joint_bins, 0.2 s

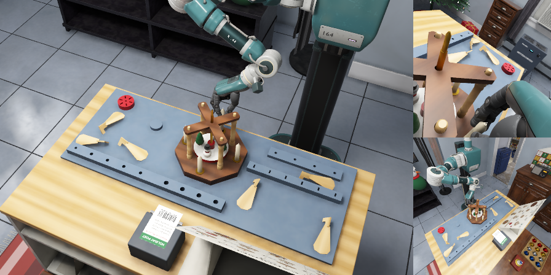R joints 104 55 -127 138 53 -104 167, 400 -251 928, 21 -3 -98, 21 -97 7, 5, tips 15 36 124, 24 55 126, 7 58 126, -10 43 56, -22 42 51. Torso joints 701. Base. Camera 1282 65 1948, -58 -25 -78, -40 92 1

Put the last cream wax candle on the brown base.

127 127 128 128 128 128 129 0 127 124 130 129 130 128 128 130 129 128 128 128 128 128 128 128 128 128 128
